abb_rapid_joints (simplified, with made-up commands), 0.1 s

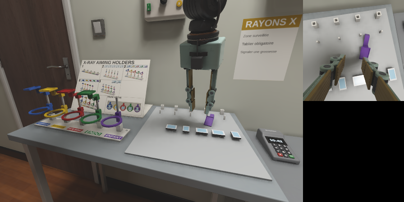R joints 35 34 113 17 20 -36, 682 -420 96, 26 -6 -96, -26 -97 -1, 46. Torso joints 50. Camera 135 -400 284, 90 30 -31, 31 -95 -1
MoveAbsJ [35.3,33.8,113.3,17.4,19.5,-35.8], v10, fine, tool0;
g_MoveTo 46.1;
Set_torso [50.1];

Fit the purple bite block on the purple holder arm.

MoveAbsJ [36.6,35.8,111.3,19.4,18.3,-38.2], v300, fine, tool0;
